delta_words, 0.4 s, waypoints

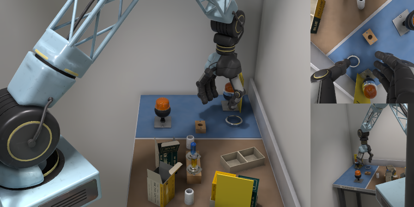R 209 708 1206, -2 100 0, -73 -1 68, 67, tips 0 -46 176, 30 44 178, 0 44 178, -30 44 178. Camera 803, -1 51 86, 100 2 0

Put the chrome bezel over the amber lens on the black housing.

R right 50 down 40 near 2 tipaway 0 open 1t500500500i500500500r500500500
